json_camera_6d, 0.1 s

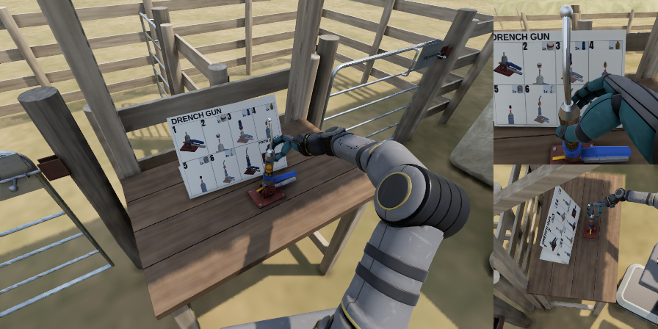R 78 -32 784, -71 56 42, -10 -68 73, 38, tips 13 14 105, 18 65 105, 4 65 105. Base. Camera 711, 0 -73 -68
{"arm": {"position": [0.078, -0.032, 0.784], "rotation": [-0.697, -0.477, -0.535, -0.098, -0.675, 0.731], "gripper": 0.038, "thumb": [0.013, 0.014, 0.105], "index": [0.018, 0.065, 0.105], "middle": [0.004, 0.065, 0.105]}, "base": [0.000, 0.000, 0.000]}

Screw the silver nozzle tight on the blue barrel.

{"arm": {"position": [0.078, -0.032, 0.785], "rotation": [-0.689, -0.468, -0.553, -0.127, -0.673, 0.729], "gripper": 0.038, "thumb": [0.013, 0.013, 0.105], "index": [0.018, 0.065, 0.105], "middle": [0.004, 0.065, 0.105]}, "base": [0.000, 0.000, 0.000]}
